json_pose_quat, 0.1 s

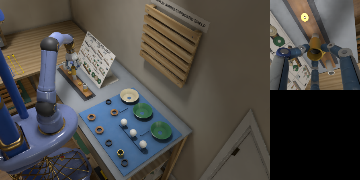R 375 377 147, 0 -1 -100, -62 78 -1, 30, tips 0 -22 146, 20 12 146, -20 12 146. Base. Camera -52 -881 1200, 46 54 -70, 81 -58 8
{"arm": {"position": [0.375, 0.377, 0.147], "rotation": [0.002, 0.330, -0.944, 0.004], "gripper": 0.030, "thumb": [0.000, -0.022, 0.146], "index": [0.020, 0.012, 0.146], "middle": [-0.020, 0.012, 0.146]}, "base": [0.000, 0.000, 0.000]}

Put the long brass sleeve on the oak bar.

{"arm": {"position": [0.375, 0.377, 0.119], "rotation": [0.001, 0.330, -0.944, 0.003], "gripper": 0.015, "thumb": [0.000, -0.010, 0.141], "index": [0.006, 0.003, 0.139], "middle": [-0.006, 0.003, 0.139]}}
